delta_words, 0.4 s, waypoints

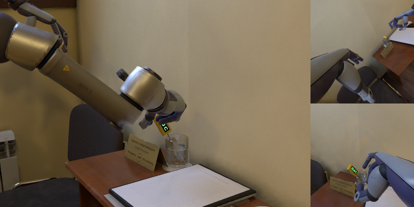R 0 278 1011, -25 75 61, 79 -21 58, 24, tips 17 20 117, 26 83 115, 5 37 98, -11 30 88. L -357 101 1260, 0 100 0, -96 0 -27, 106, tips 17 12 136, 28 -115 137, 5 -116 138, -18 -116 134. Camera 1196, -1 22 97, 100 3 0

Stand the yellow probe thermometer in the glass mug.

done
